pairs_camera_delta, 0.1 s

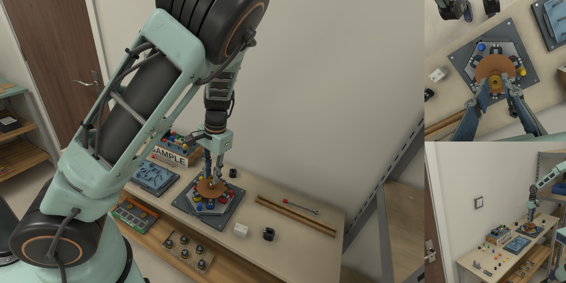R -1 113 742, -5 82 56, -72 -42 55, 27. Base. Camera 1467, 6 -82 -56

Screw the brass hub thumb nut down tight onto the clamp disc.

position x=+0 y=+3 z=+2 grip=-10
